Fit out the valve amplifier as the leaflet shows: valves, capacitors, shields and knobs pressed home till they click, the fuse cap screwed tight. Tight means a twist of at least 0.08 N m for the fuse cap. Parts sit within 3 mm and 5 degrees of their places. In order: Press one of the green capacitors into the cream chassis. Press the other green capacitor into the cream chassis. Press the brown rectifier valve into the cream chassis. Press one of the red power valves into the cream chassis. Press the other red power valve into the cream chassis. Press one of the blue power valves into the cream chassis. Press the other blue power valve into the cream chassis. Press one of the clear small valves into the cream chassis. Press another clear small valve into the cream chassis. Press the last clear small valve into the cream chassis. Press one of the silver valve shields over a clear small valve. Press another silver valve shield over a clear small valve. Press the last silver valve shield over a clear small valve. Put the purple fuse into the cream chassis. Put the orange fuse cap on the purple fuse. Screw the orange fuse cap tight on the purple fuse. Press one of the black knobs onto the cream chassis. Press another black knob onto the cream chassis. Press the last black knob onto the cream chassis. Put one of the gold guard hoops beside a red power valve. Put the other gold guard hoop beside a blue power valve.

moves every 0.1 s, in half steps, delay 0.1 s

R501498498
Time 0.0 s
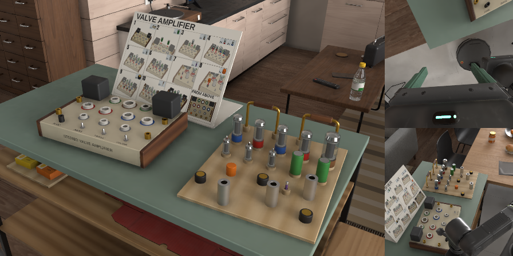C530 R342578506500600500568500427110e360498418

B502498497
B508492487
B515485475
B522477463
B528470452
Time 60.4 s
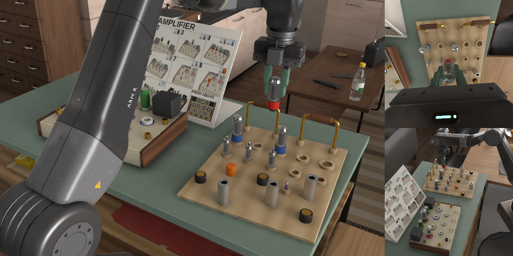C530 R548602477500600500589500455028e486518414

R395498519
R396502521
R396504523
R397504526
R395504527
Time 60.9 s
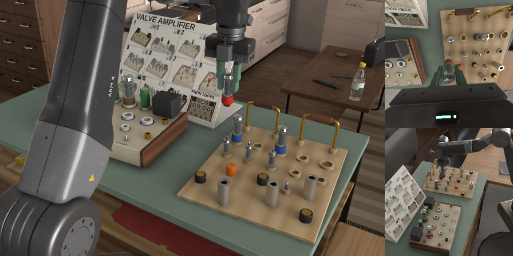C530 R520603483500600500589500455028e472512412

R398504528
R398504530
R399506532
R401506534
R402506536
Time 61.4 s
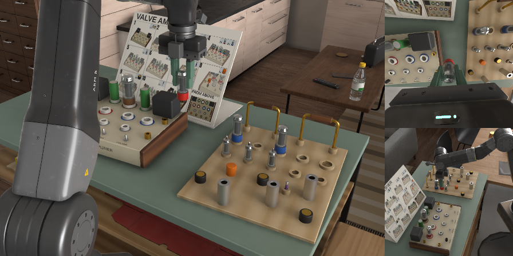C530 R492605492500600500589500455028e460510413

R402506538
R402506538
R403508540
R405510541
R405510543
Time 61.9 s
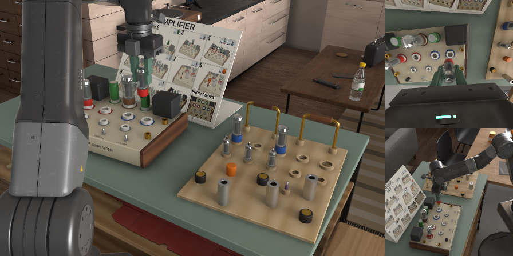C530 R465607503500600500589500455028e449512419

R408510545
R412512544
R425514538
R439514531
R460514522
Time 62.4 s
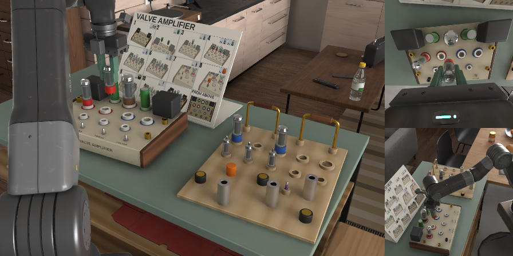C530 R440611516500600500589500455028e437521429

R477514514
R491508504
R498502499
hold
hold
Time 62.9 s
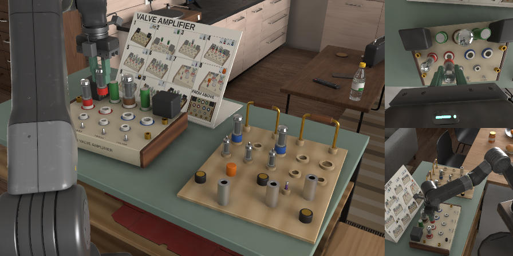C530 R436613518500600500589500455028e435523431

hold
hold
R504498499
R506500499
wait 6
R500516498
R500536500502502500500
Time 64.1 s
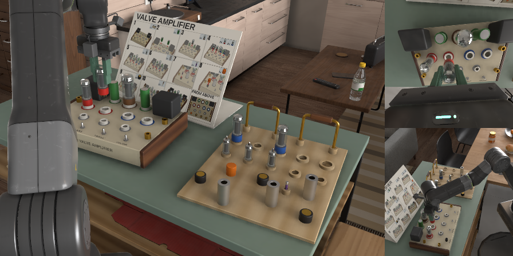C530 R437614518500600500589500455028e435523431

R500546500
R500544498
R501538498
R502528500500500500500
R501522498
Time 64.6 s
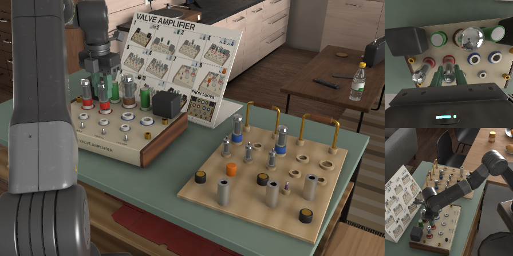C530 R437625519500600501589500454028e434526434

R501520498
R501524498
hold
hold
R501510496
R501500496500500500517
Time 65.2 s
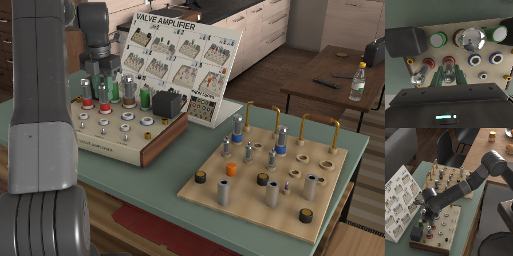C530 R437626519500600501589500454028e434527436

R501498496
hold
hold
hold
hold
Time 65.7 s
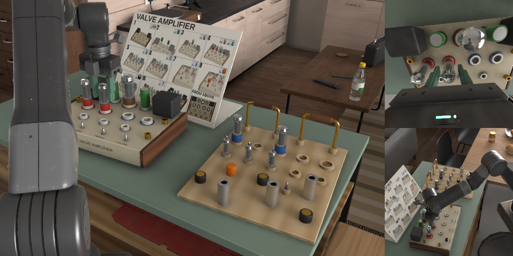C530 R437626518500600501589500454045e434526435

R502494500
R501478498
R503456497
R509430496
R518414496
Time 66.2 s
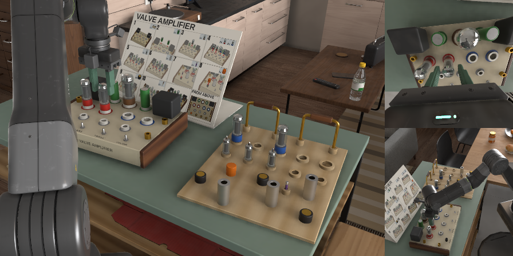C530 R437619518500600501589500454045e435525433

R531424491
R546446487
R568478482
R583500478
R597512475
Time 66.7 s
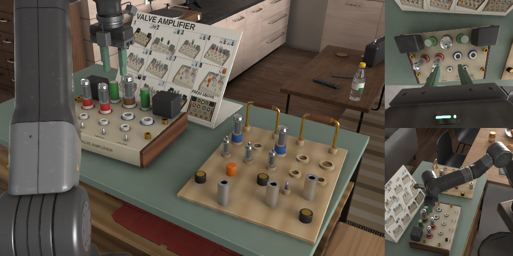C530 R450606515500600501589500454045e440519427

R603514474
R606514471
R606514471
R605514473
R605516473
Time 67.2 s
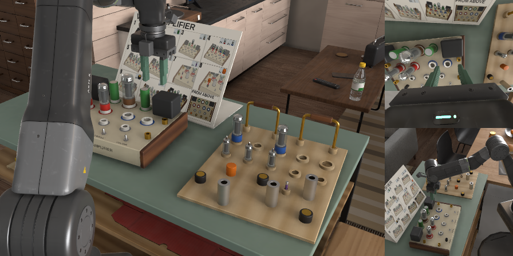C530 R478610508500600501589501455045e452517425

R605516473
R604516471
R604516471
R605518473
R603520474
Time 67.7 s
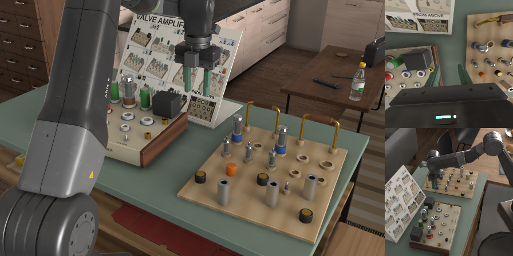C530 R507614501500600501589501455045e466519425

R599522474
R585522478
R569522479
R546520485
R525518492
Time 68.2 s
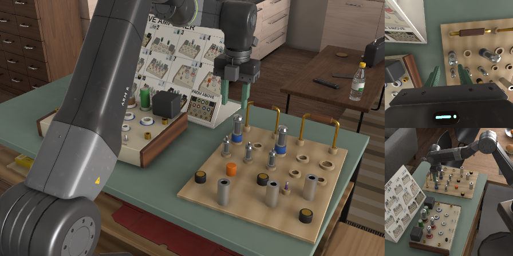C530 R530621495500600501589501455045e479524427

R509510496
R501502498
hold
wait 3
R496498499
hold
